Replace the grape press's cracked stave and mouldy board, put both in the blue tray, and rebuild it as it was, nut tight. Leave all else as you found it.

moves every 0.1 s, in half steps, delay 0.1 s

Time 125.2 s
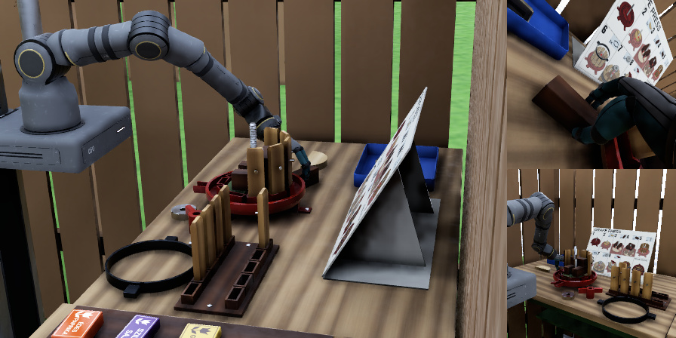C521 R519662664514598485568479430041t513512604i520566605m506566605e440573655

R500460500
R500434500498496496500
R500414502497492492500
R494394496495486488500
R485382487495484486500
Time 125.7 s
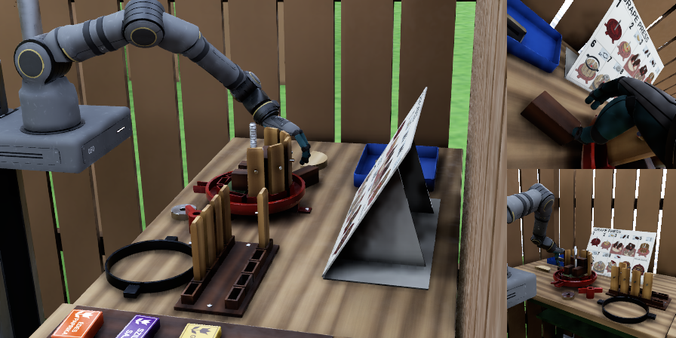C521 R519647664519597484570476433041t513512604i520566605m506566605e436562652

R472380472497480486500e433398462
R459384461497480484500e417398460
R446396444499478484500
R437408434499476484500
R428424421501474486500
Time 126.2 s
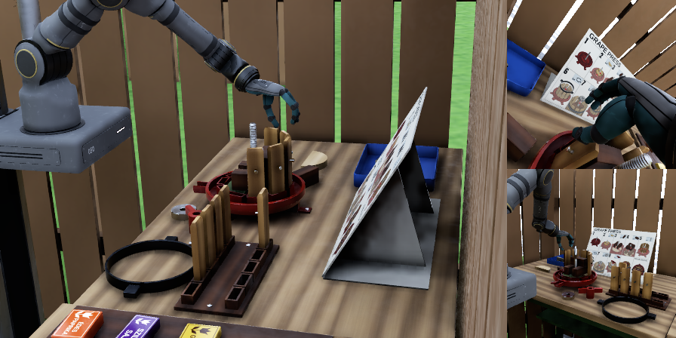C521 R509619654535593487577464448041t513512604i520566605m506566605e418539645

R422440413501472488500
R419462403505470492500e385444488
R425484401506470496500e400470469
R446512411508470501500e430504437
R475538430508470505500
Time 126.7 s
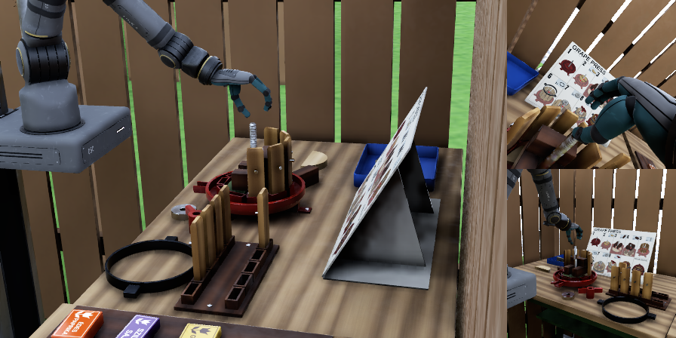C521 R495613636541591498584461463041t513512604i520566605m506566605e394529639

R511566461509474509500
R539588487507480510500
R543600507505488510500
R531598510502494506500
R515582507
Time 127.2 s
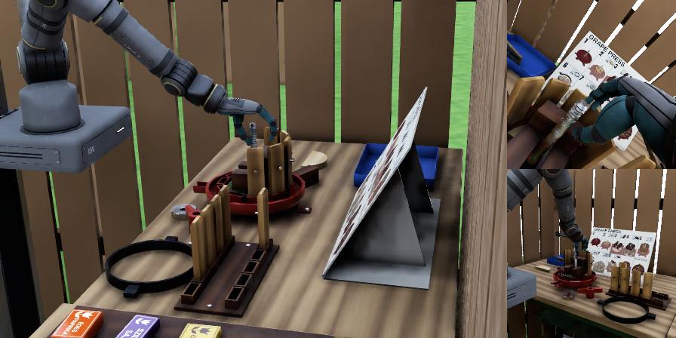C521 R500631632534594509591469474041t513512604i520566605m506566605e402543624

R504562502
R500538500
hold
hold
hold
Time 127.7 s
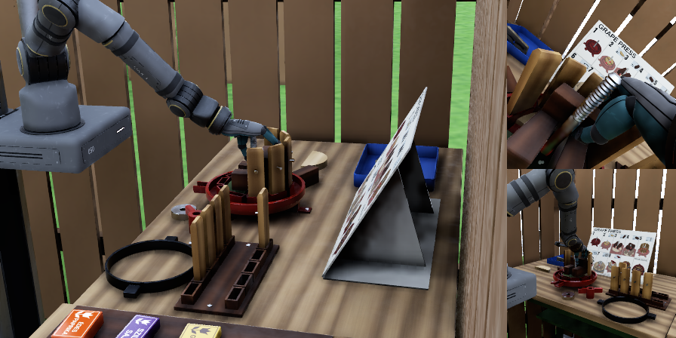C521 R500639633534594509591469474041t512512604i520566605m506566605e405549620

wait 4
R500500500
hold
hold
hold
Rt500503500i500497500m500497500
Rt500505500i500495500m500495500
hold
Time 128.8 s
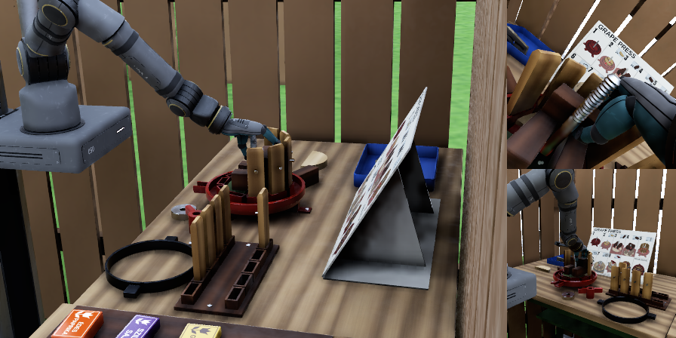C521 R500638633534594509591469474038t512514604i520564605m506564605e405548621

Rt500504500i500495500m500495500
Rt500504500i500495500m500495500
Rt500499500i500501500m500498500
Rt501514497i499494499m499494498
Rt503529491i498486496m499488495
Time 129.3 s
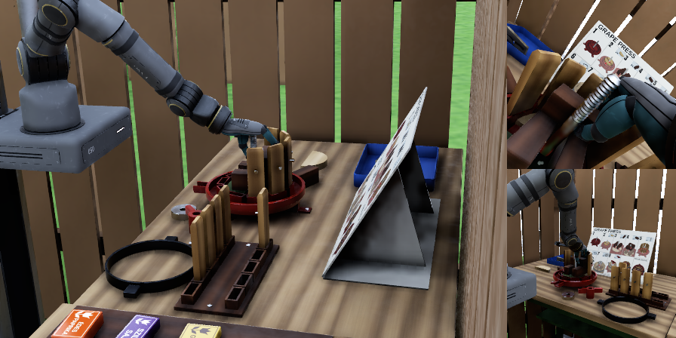C521 R500638633534594509591469474030t513517604i520560605m506559605e405548621

Rt505539483i497480494m499482492
Ri498481493
Rt504538483i498479493m499480492
hold
R502500500
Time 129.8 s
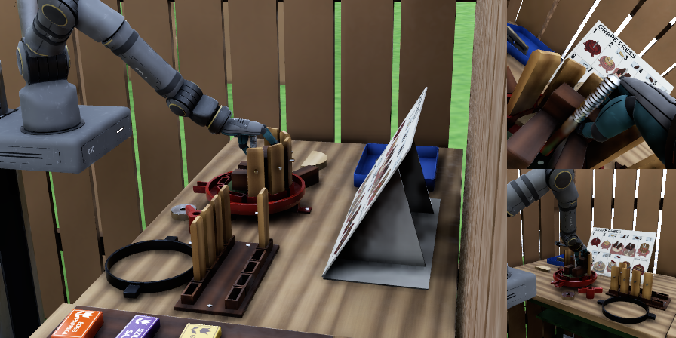C521 R500638633534594509591469474026t513519604i520559605m505558605e405548621

R502478500t504538482
R502450498
R504416494
R507392489500502498500
R515382491500504498500
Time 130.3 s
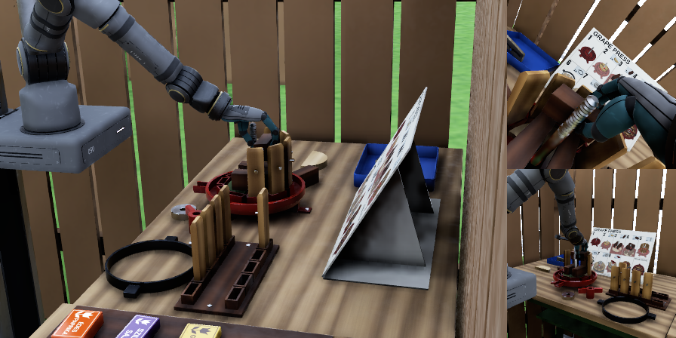C521 R501626632535593508591469473026t512519604i520558605m505558605e401540627

R522386500502508496500
R528410524502512496500
R526442552504516496500
R522478587504518496500e526474584
R515508607502520496500e533488572
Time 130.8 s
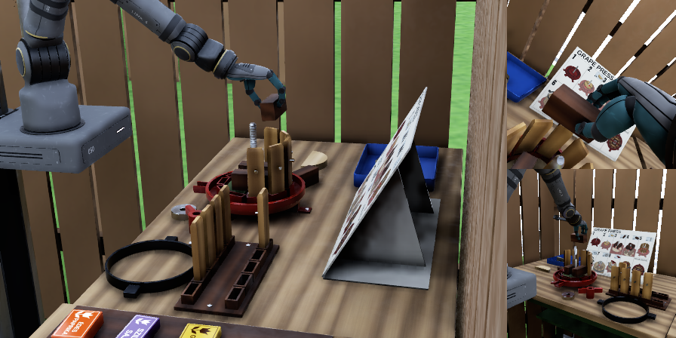C521 R506608639538592507587467465026t512519604i520558605m505558605e401529645

R510536618500522498500
R504554618500522500500
R500568612500522502500
R499578604500520504500
R500590594500522504500
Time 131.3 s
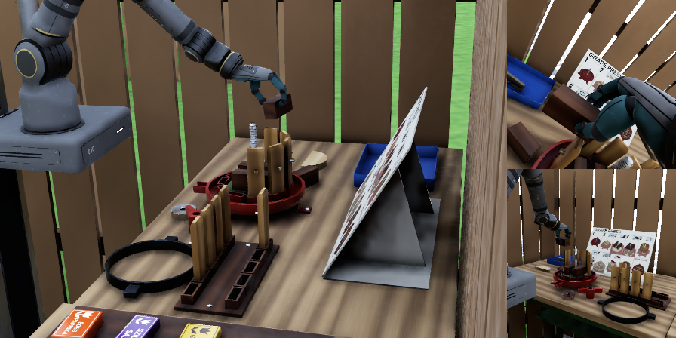C521 R508619664539592501580466451026t512519604i520558605m505558605e413532654

R504600582498522504500
R504612564498522504500
R505620546498522504500
R506626526500522502500e576600523
R505624514500522502500
